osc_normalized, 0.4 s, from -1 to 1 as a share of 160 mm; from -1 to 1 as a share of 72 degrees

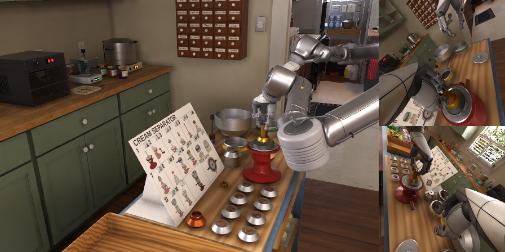R 522 -189 267, 0 0 -100, 76 65 0, 30, tips 15 28 134, 26 74 135, 7 74 136, -11 43 71. L 535 65 221, 2 -1 -100, -65 76 -3, 16, tips 16 -34 133, 26 -67 135, 8 -66 135, -11 -46 60. Base. Camera 267 1254 679, 41 -84 -35, -90 -43 -2

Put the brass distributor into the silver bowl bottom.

[0.000, 0.000, 0.000, 0.000, 0.000, 0.000, 0.42, 0.000, 0.000, 0.000, 0.000, 0.000, 0.000, 0.000, 0.000, 0.000, 0.000, 0.000, 0.000, 0.002, 0.000, -0.027, -0.003, -0.002, 0.000, 0.97, 0.000, 0.000, 0.000, 0.000, 0.000, 0.000, 0.000, 0.000, 0.000, 0.000, 0.000, 0.000, 0.000, 0.000, 0.000]
